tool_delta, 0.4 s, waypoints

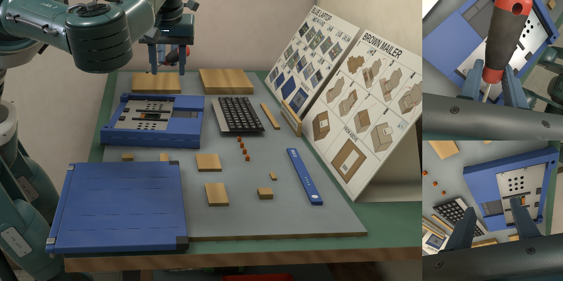R -82 296 1148, 1 94 35, -100 1 2, 48. L -103 344 1422, 0 86 -51, -82 -30 -49, 26. Base. Camera 506, 1 37 93, 100 -3 0

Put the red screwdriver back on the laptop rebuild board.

R596490516500530500500 L457478493522481444486
